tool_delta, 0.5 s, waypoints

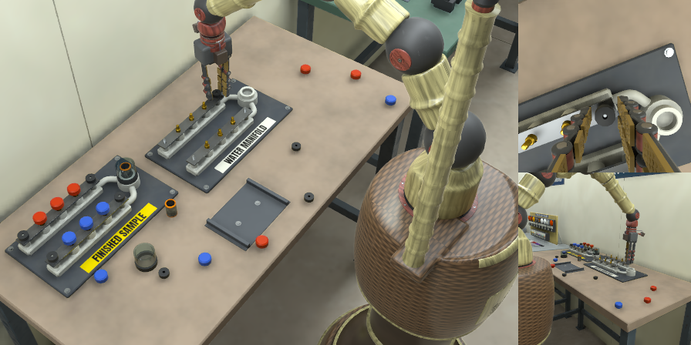R -124 1336 1462, 0 100 0, 83 0 56, 34. Base. Camera 2297, 0 76 66, 100 0 0

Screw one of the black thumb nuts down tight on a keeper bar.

R500500500501500492466 B500500500
